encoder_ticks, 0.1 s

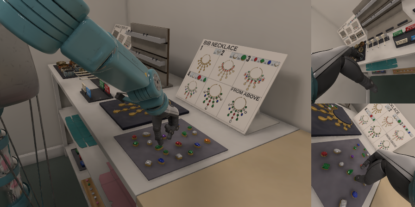R joints -62 59 26 108 36 -20 34, 251 -520 46, 0 0 -100, 98 -18 0, 14, tips 15 27 124, 16 67 125, 6 44 74. L joints 8 40 -1 143 32 -101 32, 372 283 238, 0 0 -100, -100 0 0, 96, tips 15 12 123, 21 -106 124, 4 -106 125. Torso joints 399. Base. Camera -297 -807 418, 80 47 -39, 51 -86 0
1346,2719,2338,3275,2460,1815,2435,14,15,27,124,16,67,125,6,44,74,2137,2498,2035,3675,2414,903,2410,96,15,12,123,21,-106,124,4,-106,125,399,0,0,2048

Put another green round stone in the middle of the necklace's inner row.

1336,2711,2344,3252,2515,1841,2366,14,15,27,124,16,67,125,6,44,74,2137,2498,2034,3674,2413,905,2410,96,15,12,123,21,-106,124,4,-106,125,399,0,0,2048
